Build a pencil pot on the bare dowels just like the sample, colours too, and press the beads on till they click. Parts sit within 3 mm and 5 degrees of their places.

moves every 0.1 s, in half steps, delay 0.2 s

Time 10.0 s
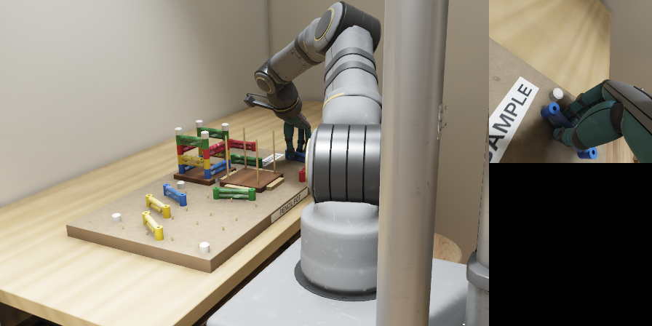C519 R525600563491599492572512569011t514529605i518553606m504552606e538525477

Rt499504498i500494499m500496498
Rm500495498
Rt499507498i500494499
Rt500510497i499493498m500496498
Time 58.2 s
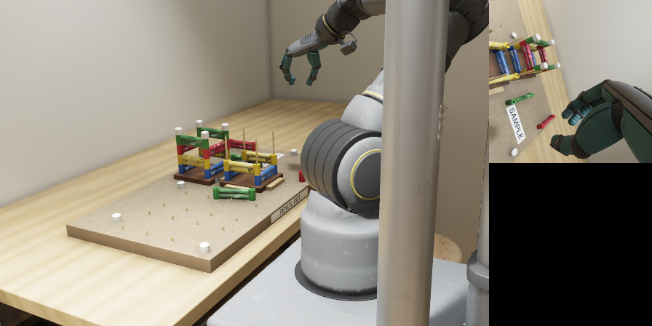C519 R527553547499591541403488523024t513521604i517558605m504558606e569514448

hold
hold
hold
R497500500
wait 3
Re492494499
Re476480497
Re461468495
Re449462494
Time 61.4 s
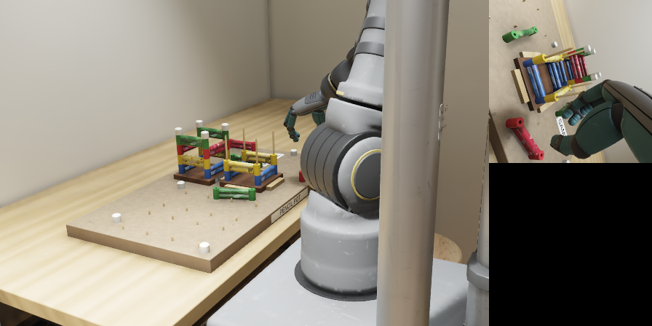C519 R527580529499591541403489523024t513521604i517558605m504558606e550500439

R497530521460502500500
R498550528451502498500
R498570528446502497500
R497578524452502497500
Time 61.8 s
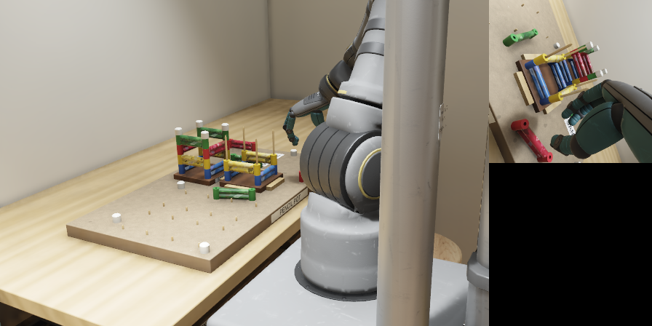C519 R527583530498596526403492525024t513521604i517558605m504558606e552502444

R498570513466502498500
R497554505
R498534501
R498520501
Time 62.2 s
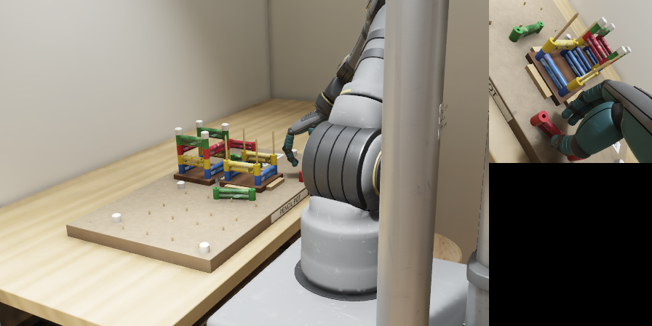C519 R526596533500600500404500527024t513521604i517558605m504558606e555512459

R500510500
hold
hold
R498500501
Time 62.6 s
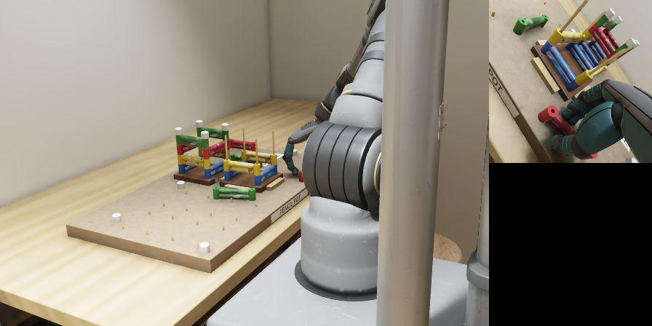C519 R526599533500600499404500527024t513521604i517558605m504558606e556514462

hold
Rt501506500i500495500m500495500
Rt500506501i501496501
Rt500507500i501496500m499495500
Rt501506500i500496500m500494499
Ri500495500
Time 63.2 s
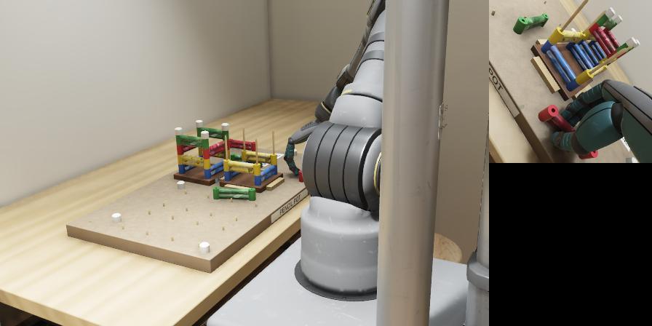C519 R527600533500600500404500527018t513525605i518555606m504554606e556514462

Ri500495500m500497500
Rt500503500i500496499
Rt500505499i499494498m499498500
Rt500507498
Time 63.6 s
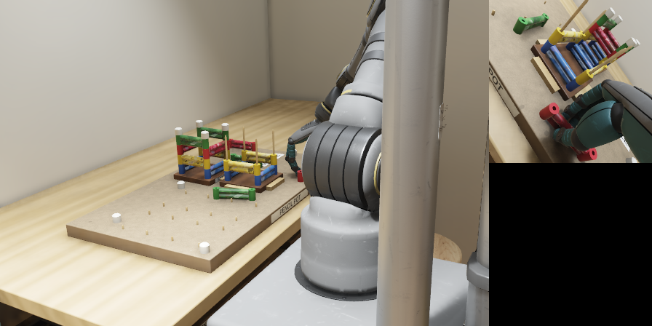C519 R526600533500600500404500527009t514529605i518550606m504550605e556514462

Rt500509498m500497499
Rt500509497
Rt500510497m501497498
hold
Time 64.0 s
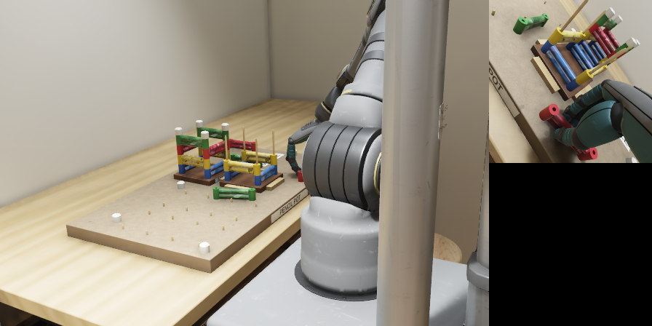C519 R527600533500600500404500527007t513530605i517549606m503549606e556514462

hold
R499472498
R499442498
R498402501
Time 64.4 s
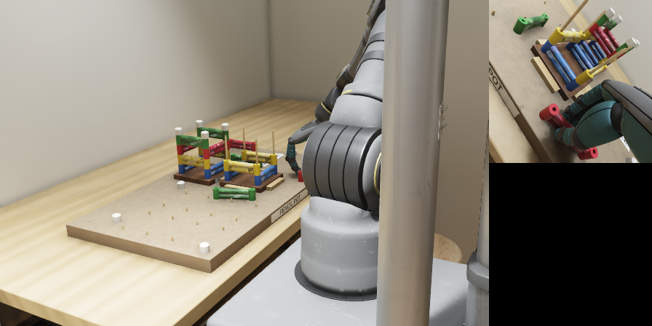C519 R527599533500600500404500527007t513530605i517550606m504549605e556514462

R496382498503502500500
R484378490511506504500
R466390479521512506500
R433418463527520506500
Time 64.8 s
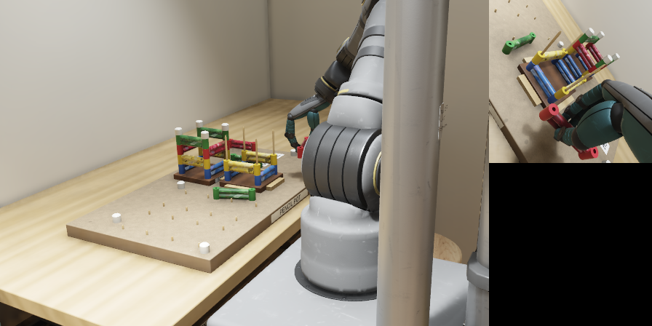C519 R526583533500600501404500528007t513530605i517550606m504549605e553509457

R408446450521528503500
R401476448503532500500
R414496456483530499500
R442504474476522500500
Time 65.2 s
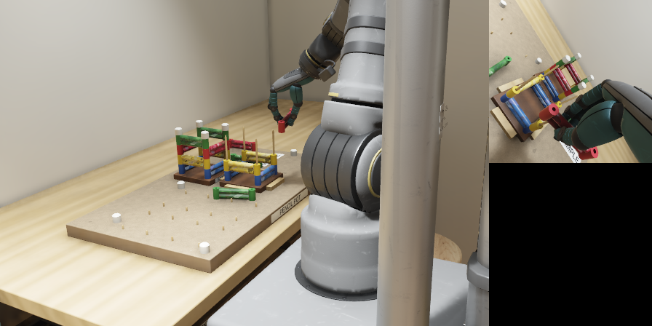C519 R515570527498599514408493539007t513530605i517550606m504549605e542499442

R467506487479514500500
R485506495486506499500
R490506498492502499500
R494504500
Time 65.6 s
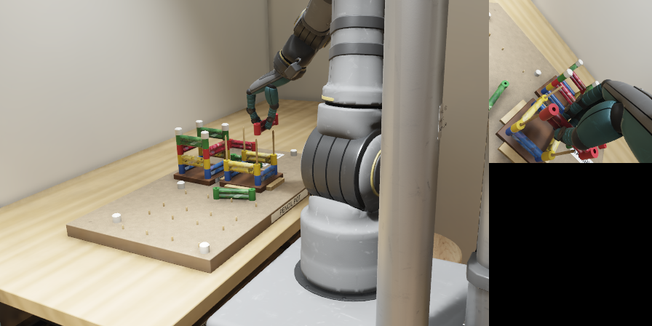C519 R506570522500600504414498550007t513530605i517550606m504549605e535496437

hold
hold
R500502503497498500500
R501506504496494501500
R500506503496494501500
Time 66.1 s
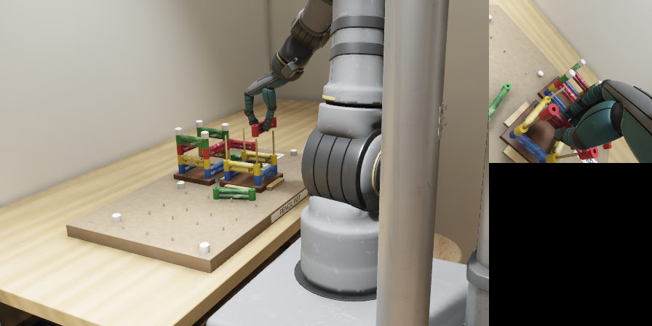C519 R505571522500600500414500551007t513530605i517550606m504549605e536497438

hold
R498502501
R498504501
hold
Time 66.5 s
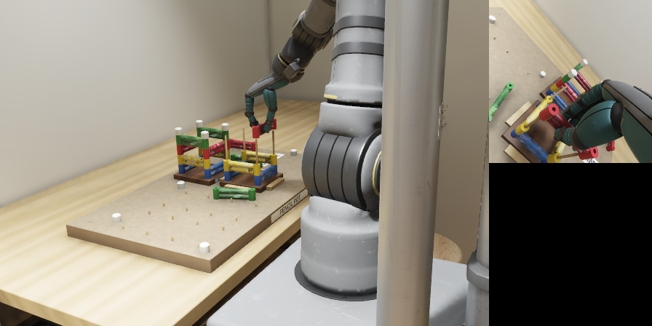C519 R505572522499600498413500549007t513530605i517550606m504549605e537497440

R500506500
R500508500
R500510500
R498508501
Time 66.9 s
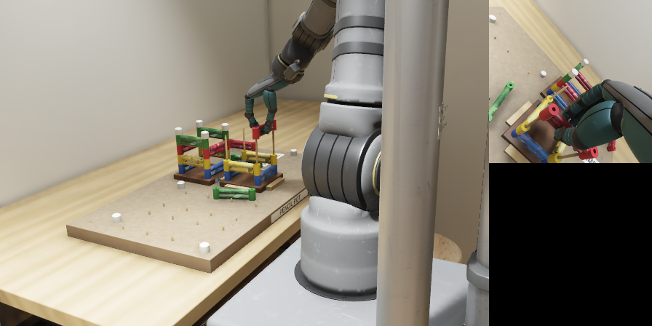C519 R505572522499600498413500549007t513530605i517550606m504549605e537498441

hold
hold
hold
R500520500
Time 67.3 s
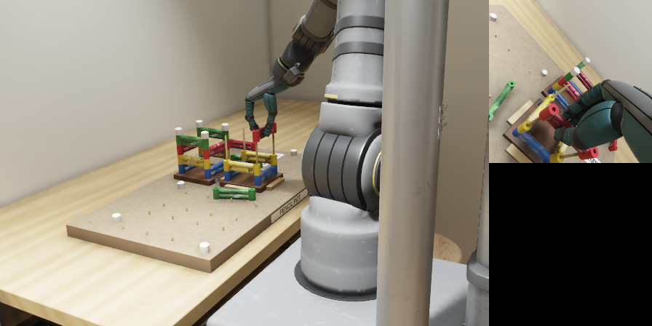C519 R505574522499600498413500549007t513530605i517550606m504549605e538498441

R500538500
R499554498e525512523
R498556501e527514524
R500546500
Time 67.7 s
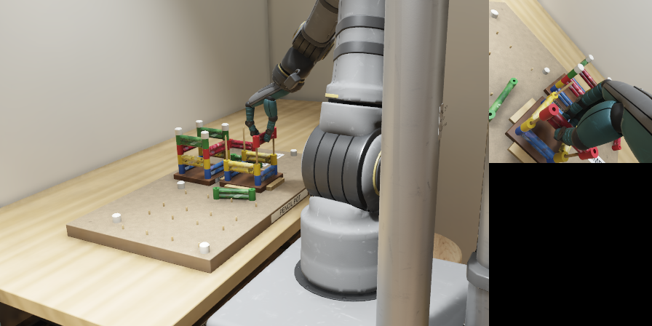C519 R505578522499600498413500549007t513530605i517550606m504549605e539498442

R498532501
R498518501
hold
R500502500
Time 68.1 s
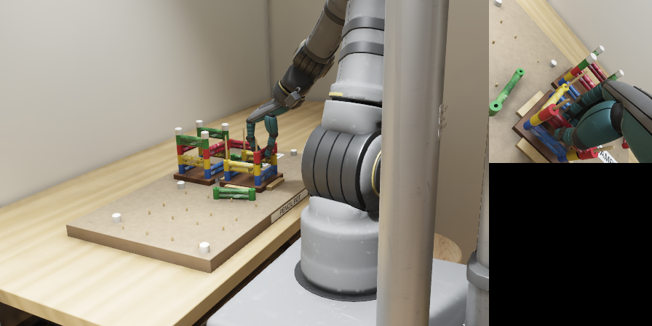C519 R505585522499600498413500549007t513530605i517550606m504549605e542500446

hold
hold
Rt499501500i500496499m500499500
Rt499500500i500499500m500499500
Rt500499500i500501500m500501500
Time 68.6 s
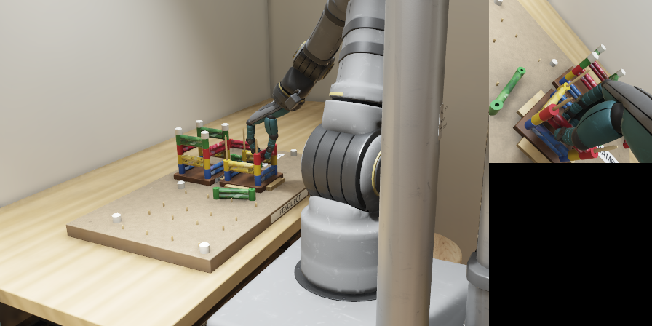C519 R505586522499600498413500549007t513530605i517550606m504549605e543500446

Ri500502500m500501500
Rt500499500i500502500m500502500
Rt500498500i500503500m500503500
Rt500494500i500505500m500506500
Rt500493500i500506500m500506500
Rt500495499i500505499
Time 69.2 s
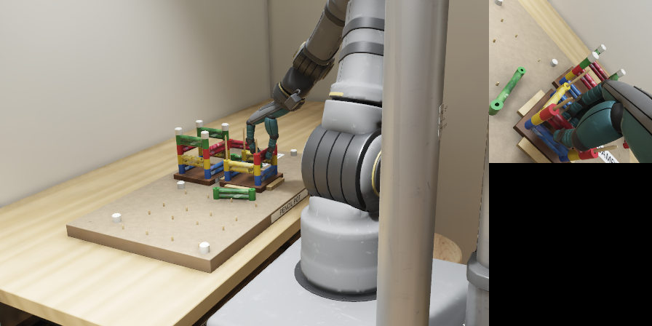C519 R505586522499600498413500549011t512528605i518552606m503551606e543500446

Ri500502499
hold
hold
hold
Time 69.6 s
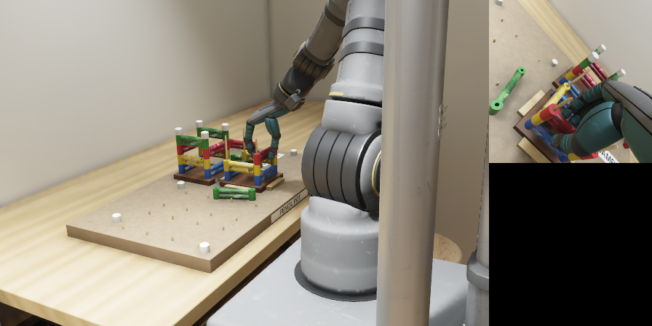C519 R505586522499600498413500549024t512522604i518557605m503557606e543500446

hold
R498474501
R498446501
R498412501
R497400500
R499412498
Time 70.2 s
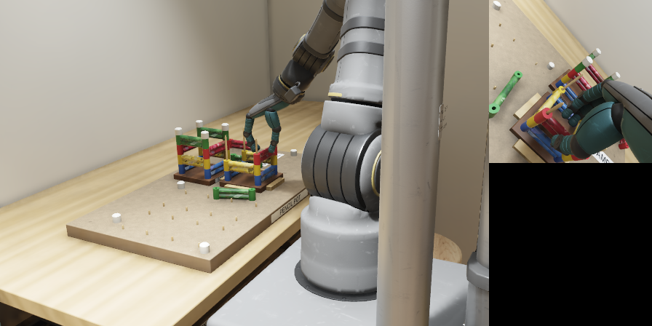C519 R505580522500600498413500549024t512521604i518557605m503558606e541500445

R500438500
R501466502
hold
hold
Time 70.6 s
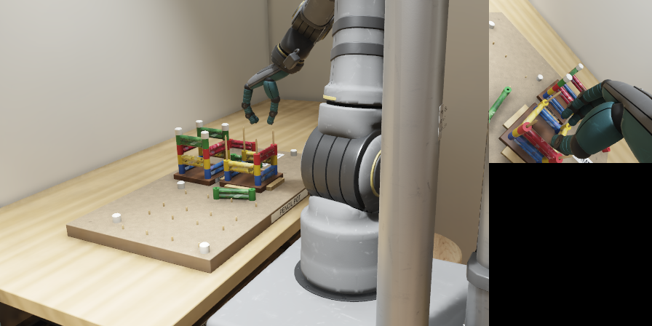C519 R505567522500600498413501549024t512521604i518557605m503558606e536497439

hold
hold
B499494500
B498485500
B497473500
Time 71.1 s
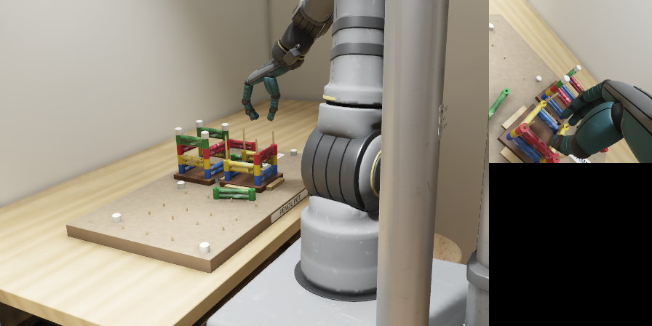C519 R505565522499600498413500549024t512521604i518557605m503558606e536497438

R501502504 B495462501
B494452501
B493444501
B492438500
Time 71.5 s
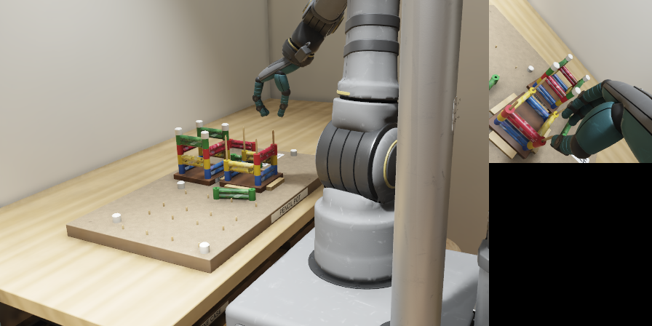C519 R512566531500600498413501549024t512521604i518557605m503558606e542497446

B491433501
B491430501
B491429501
B491430501
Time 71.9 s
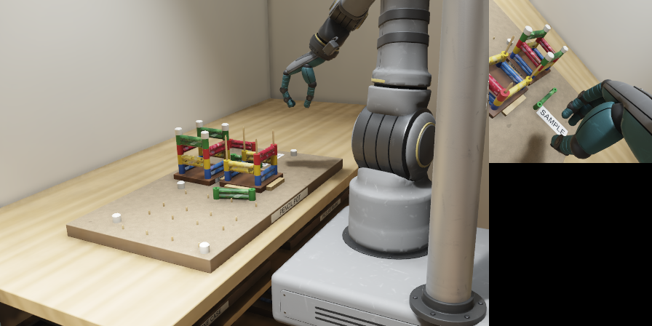C519 R528566551500600498412500548024t512521604i518557605m503558606e558497465

B492433501
B493438501
B493445501
B494454501
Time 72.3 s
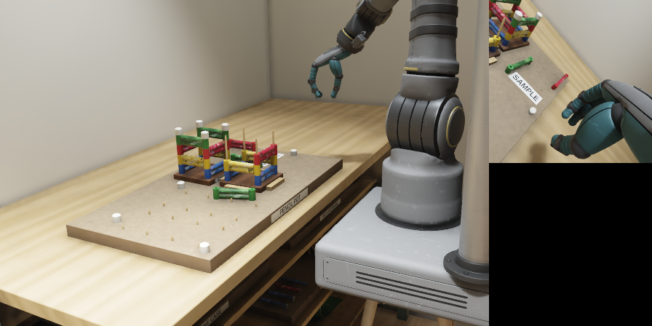C519 R544566571499600498412500548024t512521604i518557605m503558606e576497487

B495464500
B497474500
B498485500
hold
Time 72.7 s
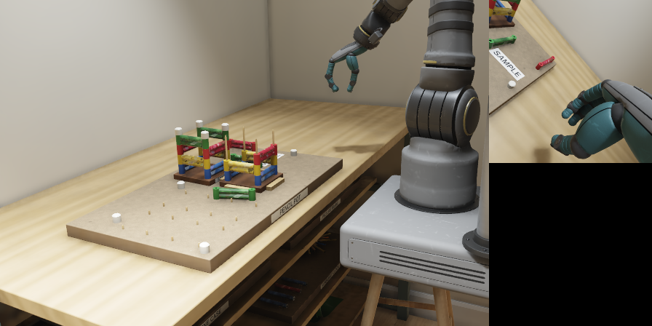C519 R557566587499600498412500548024t512521604i518557605m503558606e588497502

hold
hold
hold
hold
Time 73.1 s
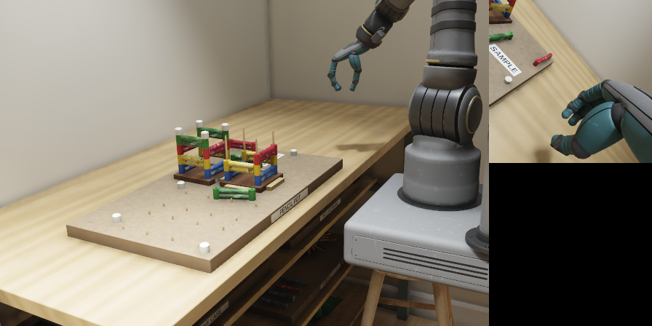C519 R558566589499600498412500548024t512521604i518557605m503558606e590497505

R484494500497510503500
R469490501495524504500
R452492502494540508500
R439496503492552512500
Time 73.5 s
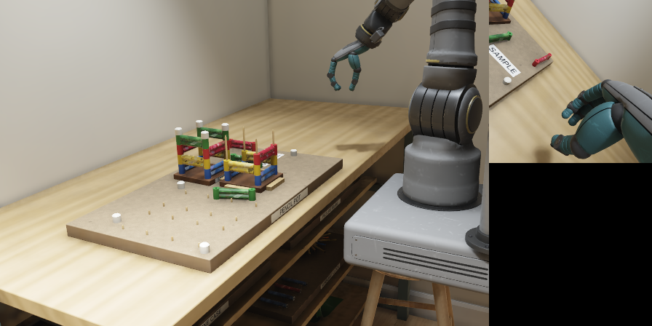C519 R557565589499600497414500550024t512521604i518557605m503558606e590497505

R429502503492558515500
R422504501493560517500
R415510502493562517500
R412512502495562515500
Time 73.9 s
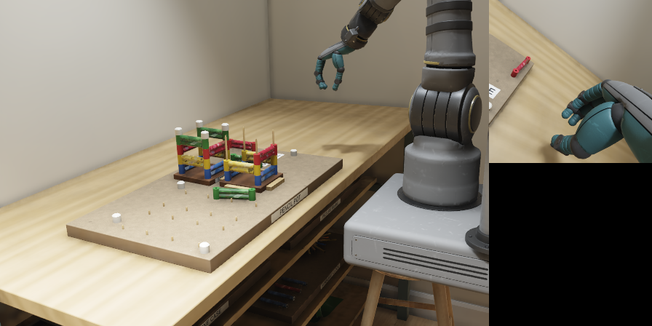C519 R548565589492600494429498571024t512521604i518557605m503558606e586496502

R409514502496560517500
R408516500499558517500
R411516501500554516500
R413516501500552516500
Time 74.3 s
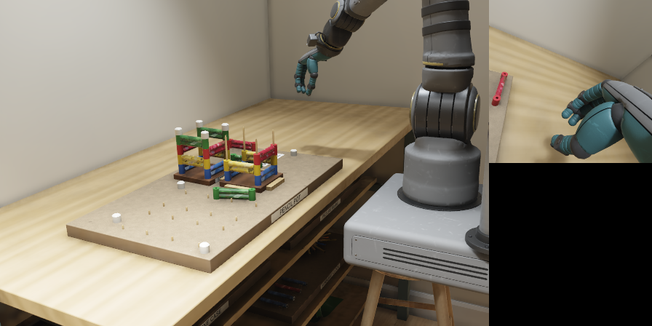C519 R534567589482598496459496591024t512521604i518557605m503558606e583496500

R416518501503552516500
R415520499503556516500e455512528
R412524499506560516500
R412524499509562516500
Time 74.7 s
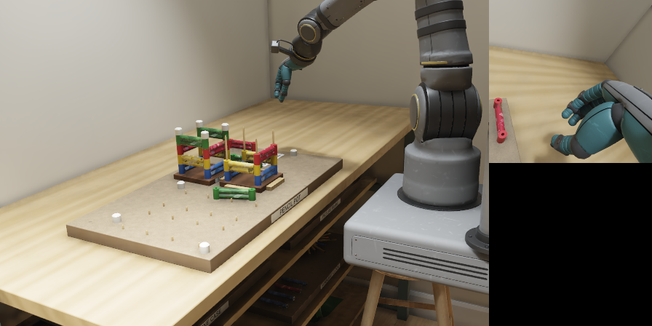C519 R517570589472596504493494600024t512521604i518557605m503558606e580497504

R419526498512562516500
R429526498513562515500
R442526497512558514500
R456526498510548512500
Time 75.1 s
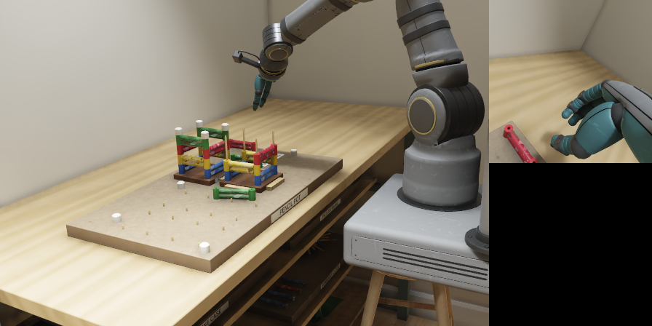C519 R503574590467593519529491595024t512521604i518557605m503558606e570500511

R470524499508534509500
R483520499505520506500
R492516499501510502500
R497510500500504500500
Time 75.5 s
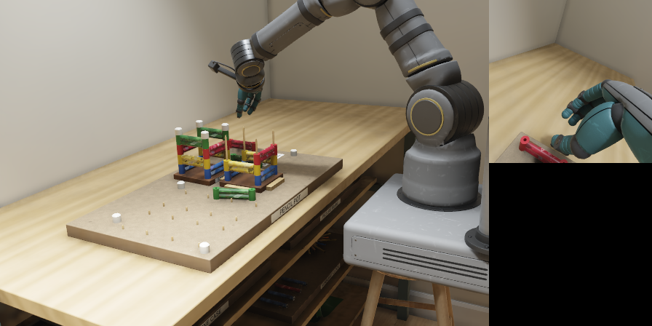C519 R495579590469589533554488583024t512521604i518557605m503558606e559506516

R498504501
hold
hold
R495504504495502488500
R492512509490502477500
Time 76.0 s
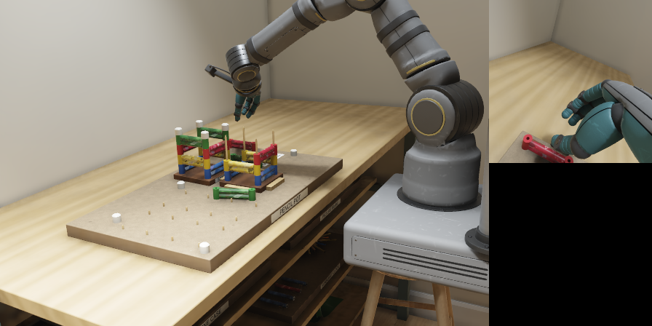C519 R494580590469589534557488582024t512521604i518557605m503558606e557507517

R485530516484504461500
R480548520479506452500
R479564521477506446500
R480574517477506449500
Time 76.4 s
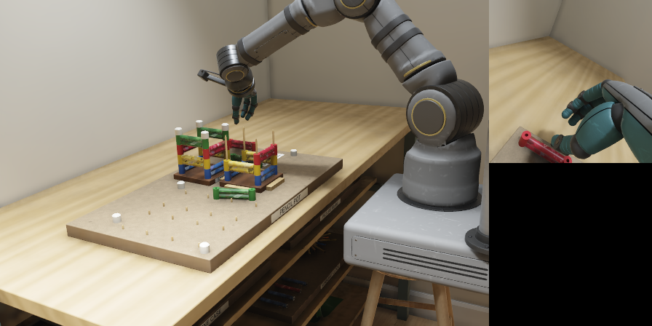C519 R493583591483594529556485582024t512521604i518557605m503558606e553511520

R489568509484504463500
R495556504
R500538503
R501524502
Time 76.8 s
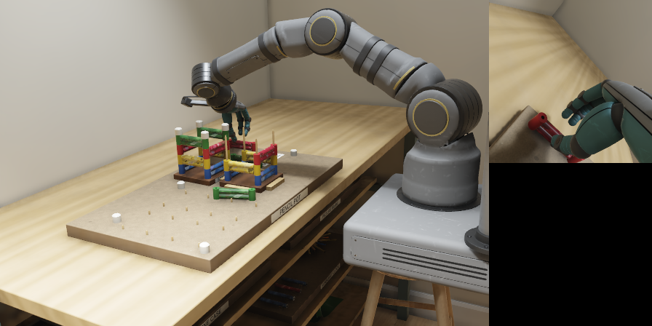C519 R491595594511598517554480582024t512521604i518557605m503558606e541528527

hold
R500504500
hold
hold
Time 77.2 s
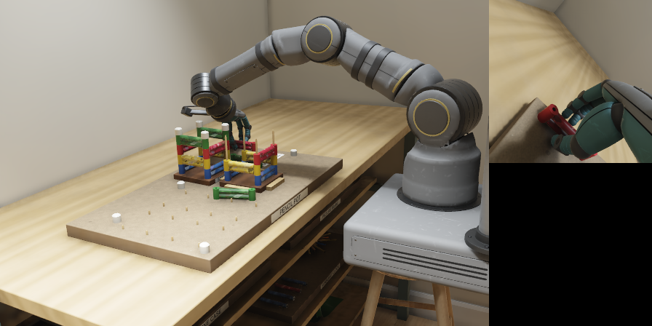C519 R491599594512598517554479582024t512521604i518557605m503558606e539532528

Rt501502500i501496500m500495500
Rt500505501
Rt500503501i500496500m500495500
Rt500506501i500496500m500495500
Rt500508500i500496500
Rt500510499i500496500
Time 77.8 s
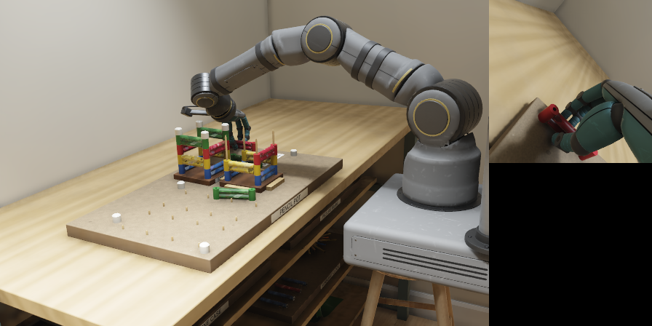C519 R491599594511598517554479582017t512524605i518554605m503553606e539532528

Rt501508499i499496500
Rt501506498i499496500m500497499
Rt500503499m500496498
Rt499500499i499495499m500494497
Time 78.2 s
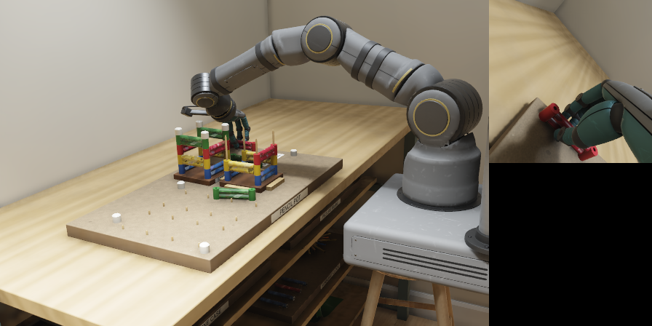C519 R491599594511598517554479582008t513530605i518551606m503551606e539532528

Rt499500499i500494499
Rt499500499m500495497
Rt499503498i500496499
hold
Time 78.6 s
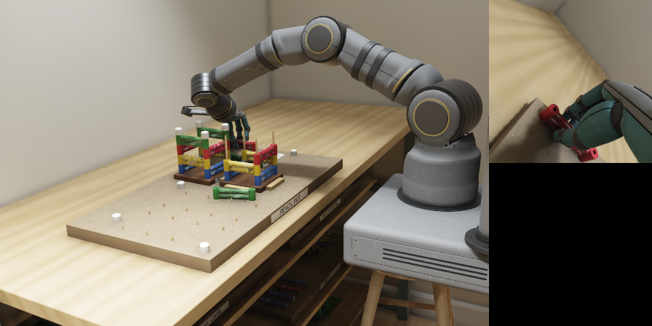C519 R491599594511598517554479582008t512527605i517548606m503548604e539532528

hold
hold
R503500500
hold
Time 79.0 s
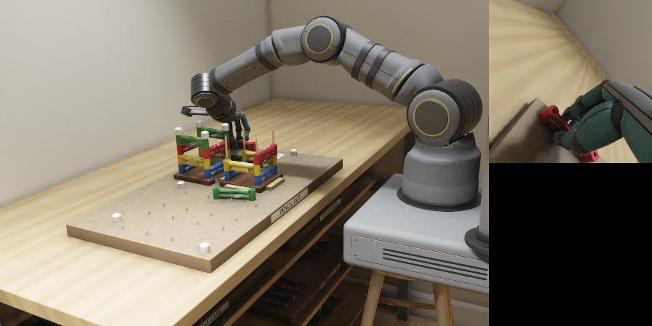C519 R491599594511598517554479582008t512526605i517547606m503546603e539532528

hold
hold
R500472497e510488502
R499442493500496500500
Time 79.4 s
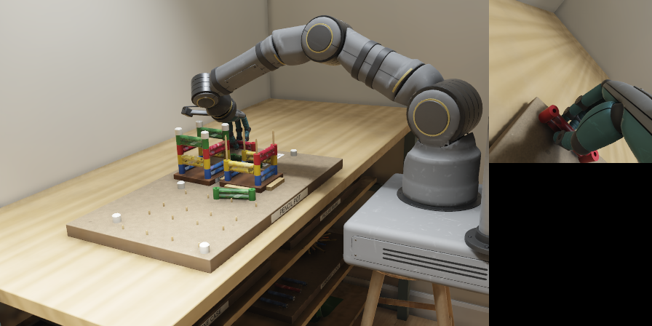C519 R491599594511598517554479582008t512526604i517547606m503546603e539532528

R500410476498480501500
R500396455496462501500
R501400433494444502500
R500412421494436502500
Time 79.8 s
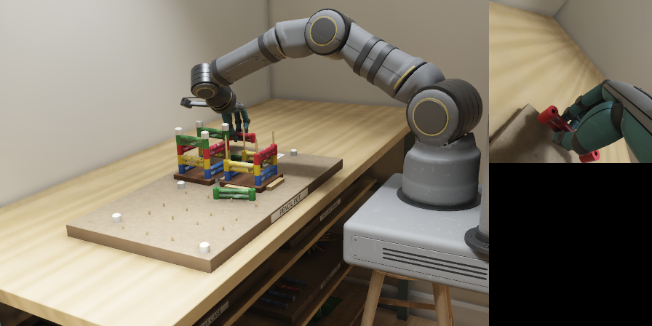C519 R491594593511598518553479582008t512526604i517547606m503546603e542527527

R501428409493432501500
R500436402493432501500
R499444395492430499500
R498452391492430499500
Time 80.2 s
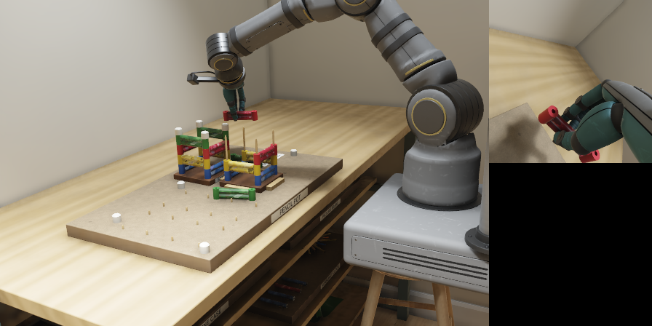C519 R491576580503598517519483597008t512526604i517547606m503546603e555508517

R498460388490430498500
R498468388490432498500
R497478392492432497500
R496486398492432497500
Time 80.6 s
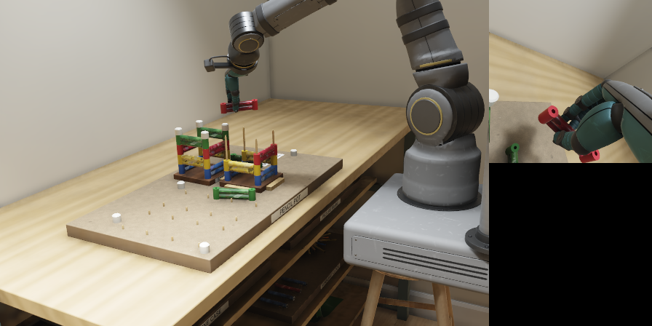C519 R490569564498599513483486598008t512526604i517547606m503546603e569498503

R497498408493430495500
R496504419493432495500
R496514435493436495500
R497520450495444497500
